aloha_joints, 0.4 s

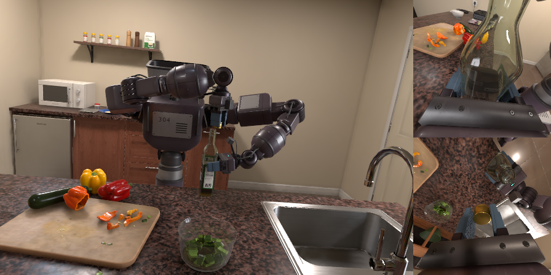R joints 119 15 -62 71 -78 104 -153, 533 195 331, 1 0 -100, -84 54 0, 32. L joints 92 91 -111 131 32 34 -144, 459 181 138, 11 -98 -16, -99 -11 1, 62. Torso joints 212. Camera 1602 85 514, -97 6 -22, 4 99 10
[1.609, 1.593, -1.942, 2.278, 0.553, 0.590, -2.507, 0.66, 2.075, 0.255, -1.086, 1.244, -1.369, 1.807, -2.663, 0.34, 0.212]

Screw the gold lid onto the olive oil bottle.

[1.611, 1.594, -1.944, 2.278, 0.552, 0.590, -2.503, 0.55, 2.079, 0.222, -1.073, 1.337, -1.359, 1.791, -2.628, 0.00, 0.212]
